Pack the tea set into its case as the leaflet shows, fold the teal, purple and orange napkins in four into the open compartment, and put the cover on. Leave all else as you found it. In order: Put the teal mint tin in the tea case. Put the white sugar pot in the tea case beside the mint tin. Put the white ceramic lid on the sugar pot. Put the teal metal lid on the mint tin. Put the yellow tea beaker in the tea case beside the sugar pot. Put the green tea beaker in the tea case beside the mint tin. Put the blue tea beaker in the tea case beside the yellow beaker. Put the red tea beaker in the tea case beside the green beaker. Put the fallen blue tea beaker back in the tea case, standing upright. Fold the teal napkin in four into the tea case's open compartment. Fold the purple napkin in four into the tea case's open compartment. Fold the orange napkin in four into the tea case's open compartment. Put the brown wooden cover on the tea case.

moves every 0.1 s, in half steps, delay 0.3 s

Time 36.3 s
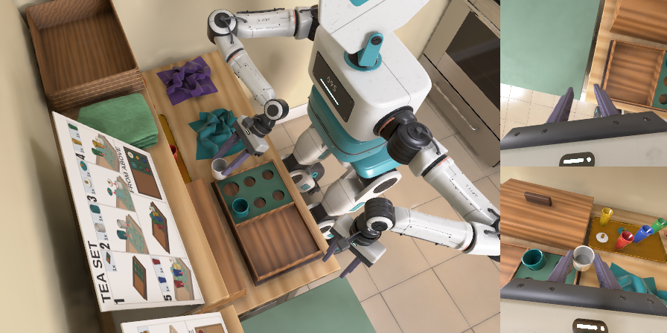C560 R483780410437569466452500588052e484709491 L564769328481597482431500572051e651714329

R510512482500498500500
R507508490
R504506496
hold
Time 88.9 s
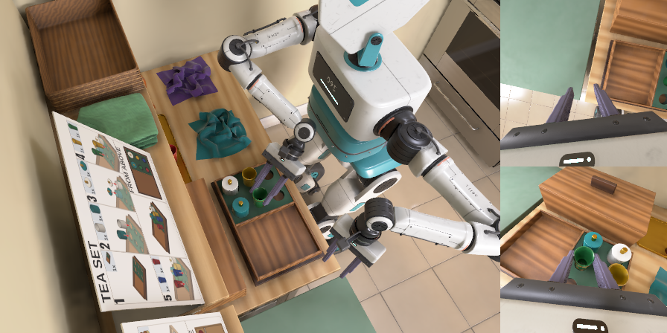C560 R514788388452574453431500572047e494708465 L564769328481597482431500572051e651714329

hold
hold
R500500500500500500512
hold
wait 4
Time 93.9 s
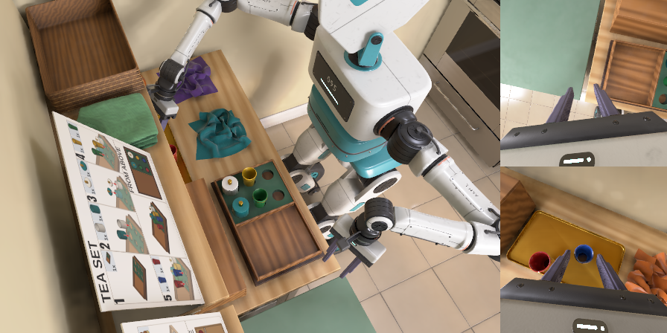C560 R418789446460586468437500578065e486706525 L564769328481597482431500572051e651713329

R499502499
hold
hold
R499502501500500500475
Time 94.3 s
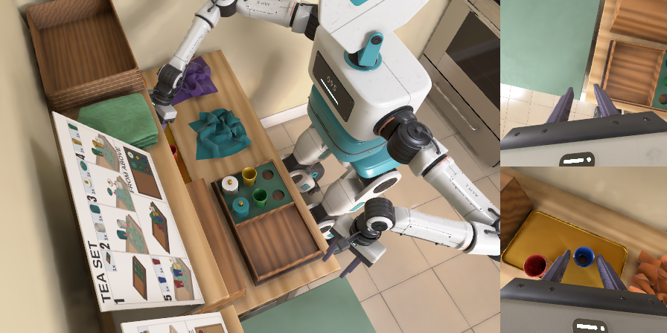C560 R417793445460586468437500578065e485708523 L564769328481597482431500572051e651713329

hold
R500500500
hold
hold
hold
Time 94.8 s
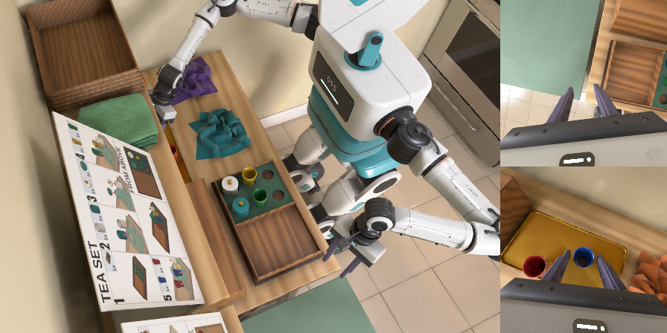C560 R416793445460586468437500578065e485708523 L564769328481597482431500572051e651714329

hold
R500500500500500500493
R500500500500500500504
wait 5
R501498501
R503494503
R504490504
R508484506
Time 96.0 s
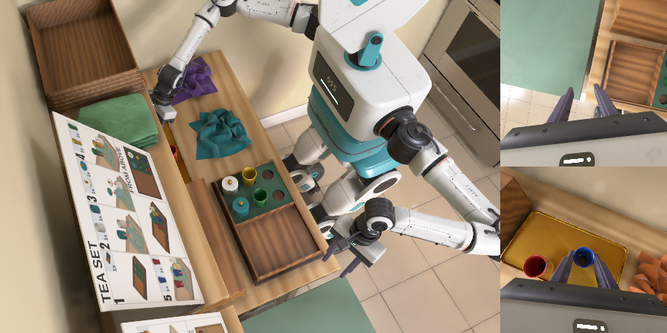C560 R416793445460586468437500578046e485708523 L564769328481597482431500572051e651714329

R517478511
R527474516
R535474522
R542472526
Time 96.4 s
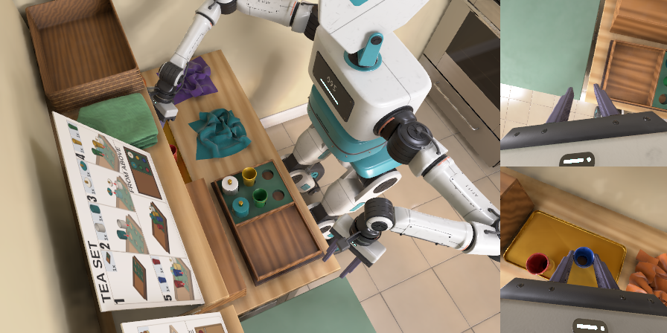C560 R418790446459585468437500578046e486706524 L564769328481597482431500572051e651714329

R551472529
R556472529
R562474523
R568478518501498499500e524486538
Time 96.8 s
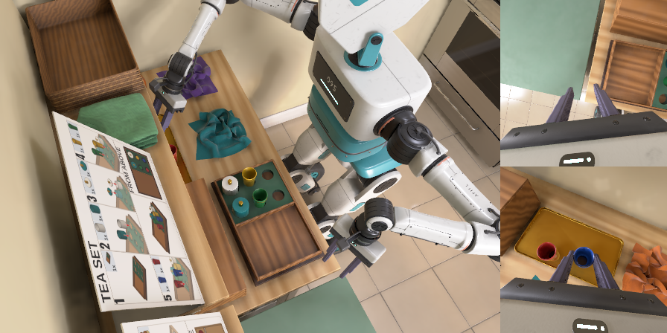C560 R426784451459585467437500578046e489703533 L564769328481597482431500572051e651714329

R573482506501496499500e521486533
R578486496499494499500e518494527
R584490488499494499500e513498519
R589492480501492499500e506494509
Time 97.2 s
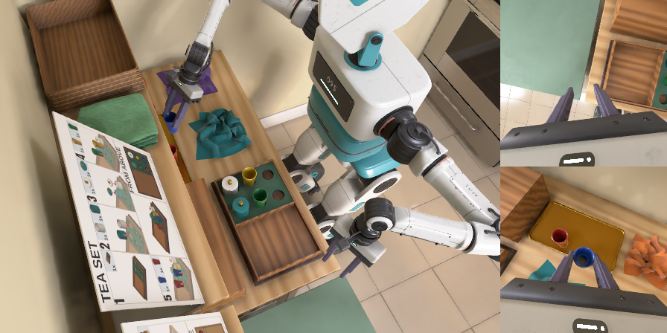C560 R440779455460585467437499577046e494700543 L564769328481597482431500572051e651714329

R592492477501492499500e501492501
R591494475501492499500e497492497
R589494474500492500500e493492487
R589496471499492499500e489488477
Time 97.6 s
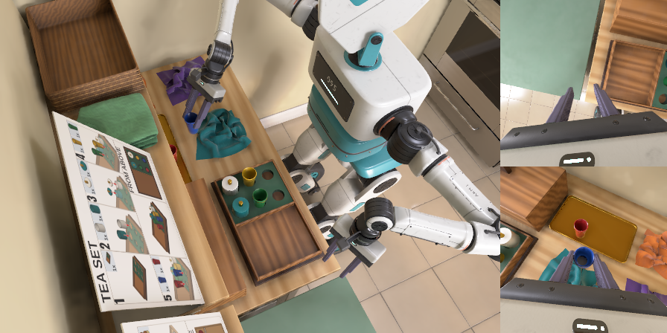C560 R459776452461586465433500574046e497699547 L564769328481597482431500572051e651713329

R588500467500492497500
R585502464501492499500
R584506457500494500500
R581508451499494499500
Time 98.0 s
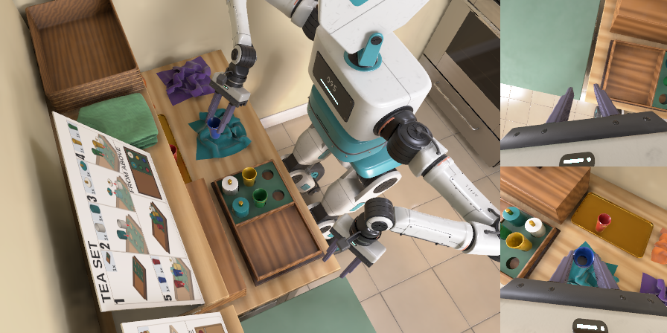C560 R478775446464586463429500570046e496697544 L564769328481597482431500572051e651714329

R580508450499492499500
R578508451500492500500
R577510450500492500500
R573510448499492499500e490500395
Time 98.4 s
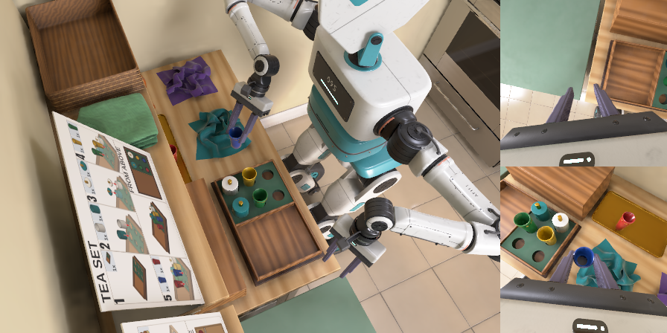C560 R496777437466586462425500567046e489695529 L564769328481597482431500572051e651714329

R563508447499494499500
R553508448500494500500
R540510452500494500500
R527512459499494499500
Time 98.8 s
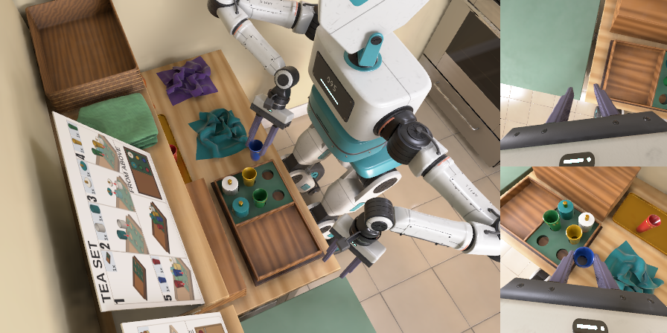C560 R511778427467586460422500563046e485695506 L564769328481597482431500572051e651714329

R519510468
R512508477
R506508489
R501506496
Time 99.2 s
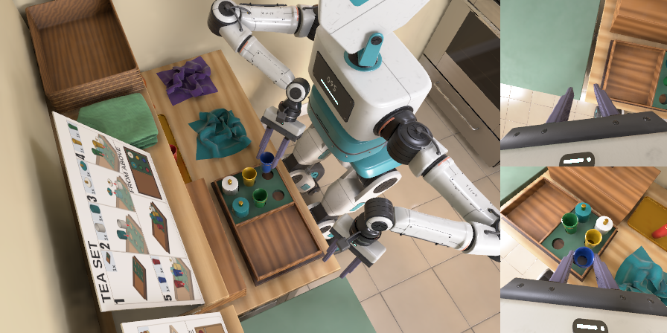C560 R520781416470586459420500559046e486697489 L564769328481597482431500572051e651714329

hold
hold
hold
R500500500
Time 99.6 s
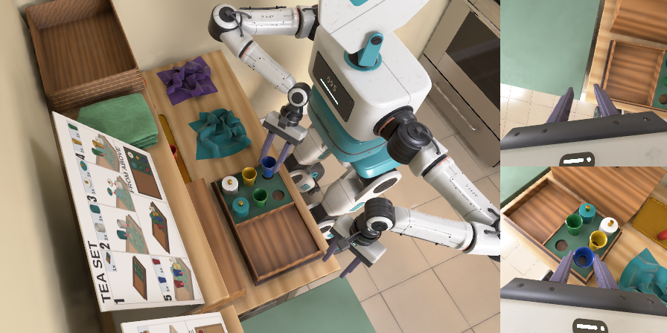C560 R521783414470586458419501559046e486699485 L564769328481597482431500572051e651714329

R500502500
R500506500
R499510501
R499512501
R500512500
R500510500
